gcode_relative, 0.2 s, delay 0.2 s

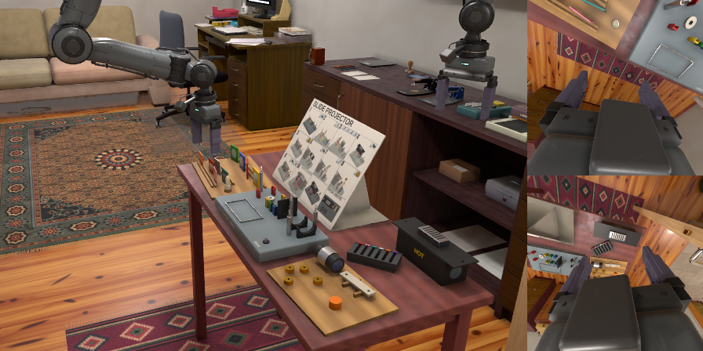R 417 -487 386, 0 0 -100, 0 -100 0, 94. L 221 177 192, 0 0 -100, -21 -98 0, 94. Base. Camera -773 -939 718, 69 61 -39, 67 -74 1

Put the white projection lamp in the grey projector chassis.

M100 (base) 15.3 16.1 -4.3
